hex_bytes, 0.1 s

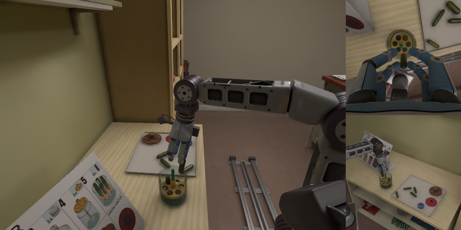R 7 429 580, -15 99 6, 35 -1 94, 23, tips 18 -20 147, 18 19 147, -18 16 150, -18 -15 149. Base. Camera 626, -1 42 91, 100 3 0

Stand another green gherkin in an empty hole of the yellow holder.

8117ED80A7F87C78AED0F800800800800800800800800800800800800800800800
